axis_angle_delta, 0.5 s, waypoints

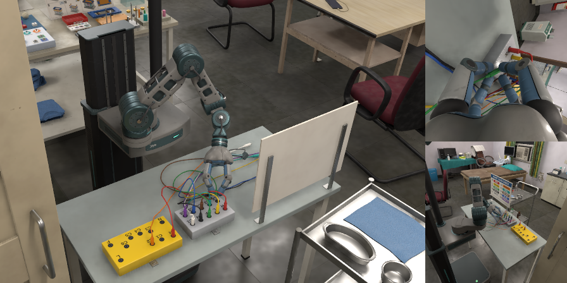R 515 27 57, 57 -52 -64, -14 -83 54, 22, tips 0 -20 158, 20 0 157, 0 20 158, -21 0 158. Base. Camera 1520 -892 1289, -60 53 -60, 63 77 5

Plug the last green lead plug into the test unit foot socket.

position: -0.3 0.3 -0.4; gripper: 1.1; thumb: 0.0 0.2 0.0; index: -0.9 0.0 0.0; middle: 0.0 -0.9 0.0; ring: 0.2 0.0 0.0
base: 0.0 0.0 0.0
